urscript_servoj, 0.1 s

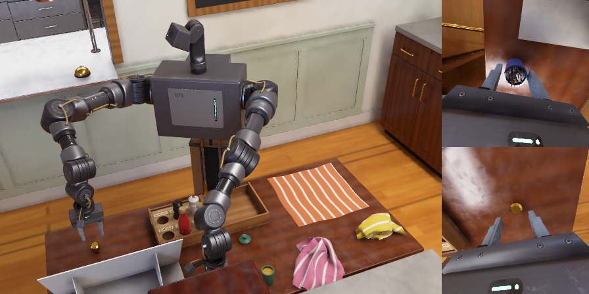R joints 104 30 -125 85 -63 14 -64, 584 -300 92, 0 0 -100, 49 -87 0, 54. L joints 89 -3 -141 28 -49 45 75, 719 163 51, 5 -12 -99, -91 -42 0, 54. Torso joints 764. Base. Camera 1634 423 1272, -80 -18 -57, -19 98 -4
servoj([1.8068, 0.5195, -2.1850, 1.4886, -1.0956, 0.2422, -1.1216]) # right
rq_move(129) # right
servoj([1.5552, -0.0462, -2.4522, 0.4878, -0.8600, 0.7857, 1.3042]) # left
rq_move(130) # left
set_torso([0.764])
set_base([0.000, 0.000, 0.0000])

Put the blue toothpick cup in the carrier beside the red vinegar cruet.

servoj([1.5567, -0.0444, -2.4527, 0.4886, -0.8606, 0.7871, 1.3026]) # left
rq_move(137) # left
set_base([0.000, 0.000, -0.0003])
